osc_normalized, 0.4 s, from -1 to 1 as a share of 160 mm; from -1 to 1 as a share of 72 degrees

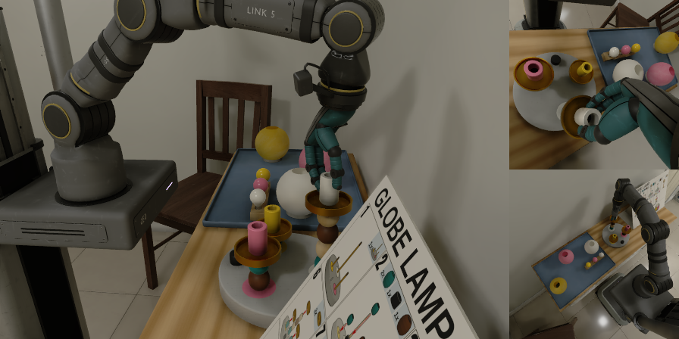R 523 -153 185, 19 -39 -90, -40 81 -43, 25, tips 12 20 104, 19 57 105, 3 58 105. Base. Camera 479 -659 410, -12 92 -38, 99 12 -3

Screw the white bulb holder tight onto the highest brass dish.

[0.010, -0.003, -0.001, 0.002, 0.001, -0.647, 0.74, 0.000, 0.000, 0.000, 0.000, 0.000, 0.000, 0.000, 0.000, 0.000, 0.000, 0.000, 0.000]
